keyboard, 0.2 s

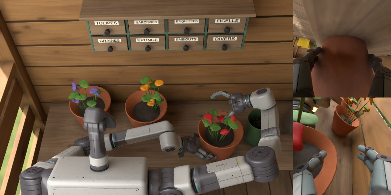R 247 1448 1086, -80 55 25, -9 -52 85, 78, tips 0 -48 145, 12 47 147, -12 47 147. L 204 1607 968, 78 58 23, -32 6 94, 121, tips 0 74 144, 12 -58 148, -12 -69 146. Camera 2260, -4 78 62, 100 5 0

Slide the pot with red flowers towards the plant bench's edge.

L> x15 middle 0 1 0
